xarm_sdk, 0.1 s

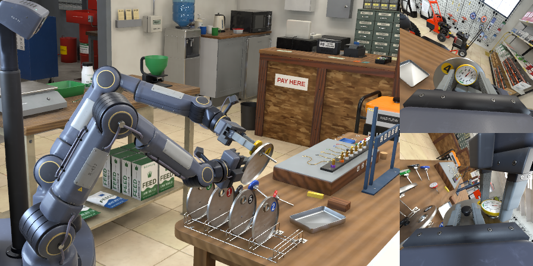R 645 -5 244, 83 54 -10, 26 -23 94, 25. L 657 -12 302, 60 -72 -35, -64 -69 34, 57. Camera 157 -1431 793, 22 93 -29, 98 -22 3
right.set_servo_cartesian([645.1, -4.8, 243.9, 96.3, -19.3, 120.9])
right.set_gripper_position(193)
left.set_servo_cartesian([657.3, -12.4, 302.4, 135.7, -61.0, -2.3])
left.set_gripper_position(441)

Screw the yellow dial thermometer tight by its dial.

right.set_servo_cartesian([644.9, -4.8, 244.4, 96.1, -19.2, 121.0])
right.set_gripper_position(7)
left.set_servo_cartesian([657.5, -12.3, 302.6, 117.4, -40.8, 20.8])
